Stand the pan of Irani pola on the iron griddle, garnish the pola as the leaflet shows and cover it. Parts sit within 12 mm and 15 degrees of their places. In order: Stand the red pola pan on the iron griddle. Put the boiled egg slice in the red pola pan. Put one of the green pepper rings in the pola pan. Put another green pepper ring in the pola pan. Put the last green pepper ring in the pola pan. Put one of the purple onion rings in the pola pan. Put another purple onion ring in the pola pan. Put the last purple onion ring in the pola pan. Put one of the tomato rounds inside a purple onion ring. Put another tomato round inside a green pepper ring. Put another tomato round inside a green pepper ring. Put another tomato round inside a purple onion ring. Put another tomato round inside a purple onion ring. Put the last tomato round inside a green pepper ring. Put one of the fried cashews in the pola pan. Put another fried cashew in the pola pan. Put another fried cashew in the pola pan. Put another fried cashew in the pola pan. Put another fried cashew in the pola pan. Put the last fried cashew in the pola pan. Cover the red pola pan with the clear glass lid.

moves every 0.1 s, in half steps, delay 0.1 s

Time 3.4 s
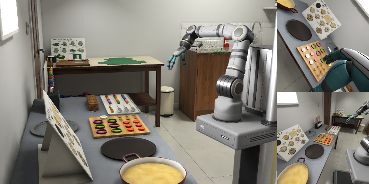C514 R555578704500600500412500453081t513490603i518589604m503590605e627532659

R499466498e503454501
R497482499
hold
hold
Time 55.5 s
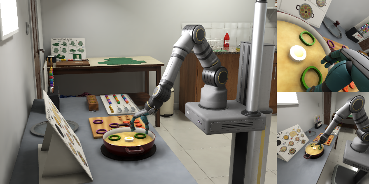C514 R500635614500600500413500550063t513502605i518577606m503576605e564527634

R437458580500468500500m501501500
R430478591500466500500
R425492595500466500500
R425500595500468500500
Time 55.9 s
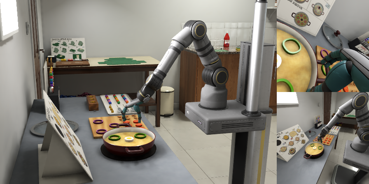C514 R488629629500600500405500531064t513501605i518577606m504577605e564525643

R425512595500468500500t500501500
R430524588500468500500
R446540567500472500500e452534504
R466548545499478498500e459542452
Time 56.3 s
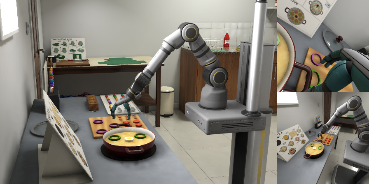C514 R476634645501600500401501512063t513502605i518577606m504577605e556529648

R476546527500482500500
R478540522501484502500
R480544518500484504500
R489546513499486503500
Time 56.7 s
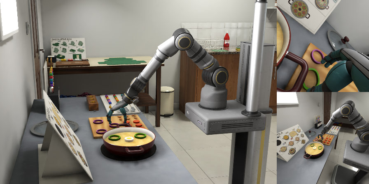C514 R473642649501600500400501501063t513502605i518577606m504577605e549537638

R493534504501490502500
hold
hold
hold
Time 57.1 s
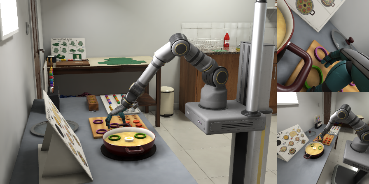C514 R472647650500600501400500496063t513502605i518577606m504577605e547541636

hold
hold
R503500501
hold
R502500499
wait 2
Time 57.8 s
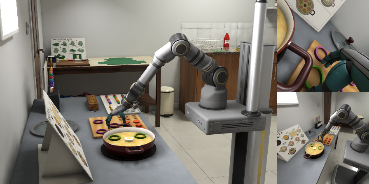C514 R472647650500600501400500496063t513502605i518577606m504577605e547541635

hold
R501514502498500501500t500502500i500498500m500497500
R499526503t500505500i500496500m500495500
R499526503
R498512501t500504500i500496500m500495500
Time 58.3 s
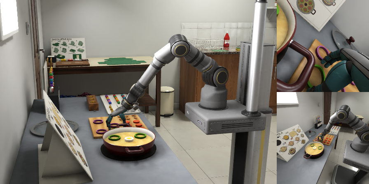C514 R472649650500600500400500496060t513503605i518575606m504575605e546543634

Rt500504500i500496500m500495500
Rt500504500i500496500m500495500
Rt499500500i500496500m500495500
Rt500499500i500499500m500501500
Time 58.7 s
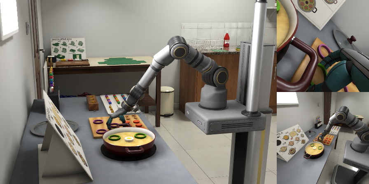C514 R472651650500600500400500496051t513507605i518571606m504570605e545544633

Rt500504500i500498500m500499500
R500494500t501510500i500497500m500499500
R500466500499498498500t501514499i499494499m500496499
R501436495t501512499
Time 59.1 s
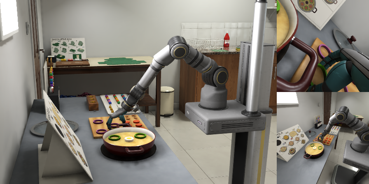C514 R472650650500600500400500496049t513508605i518570606m504570606e546543635

R507408480500496500500t500511499i499492499m500494499
R514402460500494500500e561430530
R522416430500492500500
R529444405500492500500i500493500
